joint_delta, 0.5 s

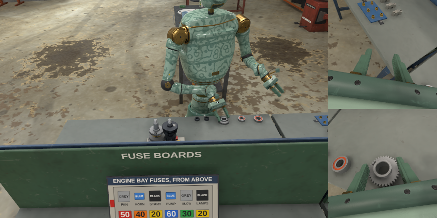R joints 15 25 -69 103 -13 -76 -77, 394 -77 32, 82 6 -57, 6 -100 -3, 60. L joints -8 25 -14 121 1 -80 -101, 430 333 127, 74 36 -57, 45 -89 2, 45. Torso joints 455. Base. Camera 1369 -845 1018, -75 27 -60, 38 93 -5

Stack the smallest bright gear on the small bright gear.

R500501500499501502500466 B500500500
